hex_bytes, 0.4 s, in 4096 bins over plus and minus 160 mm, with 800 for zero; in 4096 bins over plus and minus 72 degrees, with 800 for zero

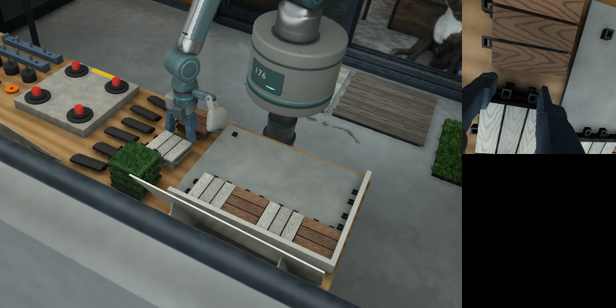R -49 883 993, 11 99 -6, 83 -13 -54, 66. Base. Camera 919, 6 68 73, 100 -8 0

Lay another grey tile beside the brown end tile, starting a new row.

7F07F880A800800800B6A800800800
